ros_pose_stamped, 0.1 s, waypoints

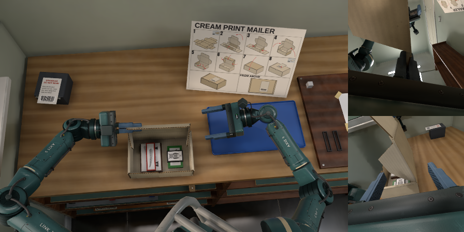R 491 -98 176, 1 97 -23, 100 -1 -2, 88. L 474 137 251, -5 -100 -1, 86 -5 50, 2. Base. Camera 63 62 1298, 39 -4 -92, -10 -100 0
right_pose: {position: {x: 0.4907, y: -0.0976, z: 0.1763}, orientation: {x: -0.563, y: -0.545, z: -0.436, w: 0.443}}
right_gripper: {position: 0.0881}
left_pose: {position: {x: 0.4740, y: 0.1375, z: 0.2513}, orientation: {x: 0.625, y: 0.340, z: -0.365, w: 0.601}}
left_gripper: {position: 0.0025}
base: {forward: 0.0000, left: 0.0000, turn_left: 0.000}

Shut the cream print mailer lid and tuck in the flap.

right_pose: {position: {x: 0.4751, y: -0.1151, z: 0.2128}, orientation: {x: -0.616, y: -0.580, z: -0.362, w: 0.392}}
left_pose: {position: {x: 0.4344, y: 0.1387, z: 0.2295}, orientation: {x: 0.695, y: 0.140, z: -0.174, w: 0.683}}
left_gripper: {position: 0.0041}
base: {forward: -0.0001, left: 0.0000, turn_left: 0.000}
